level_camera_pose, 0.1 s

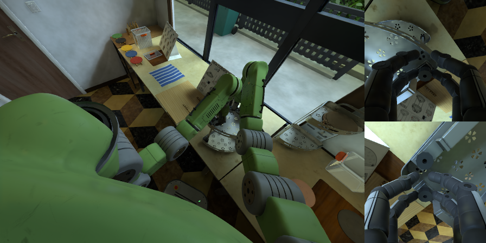R 308 577 455, 0 100 0, -17 0 -98, 12, tips 18 -16 146, 18 12 145, -18 18 146, -18 -19 146. L 177 576 363, 0 100 0, -99 0 14, 16, tips 18 15 147, 18 -17 147, -18 -19 147, -18 19 147. Base. Camera 897, 0 85 53, 100 0 0
R577644364500600500483500402012t500500500i500500500m500500500r500500500 L544644341500600500401500514016t500500500i500500500m500500500r500500500 B500500500

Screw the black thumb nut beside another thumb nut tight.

R577644364500600500482500402027t500493501i500510501m500505500r500497500 L544644341500600500401500513008t500495498i500507497m500509497r500491497
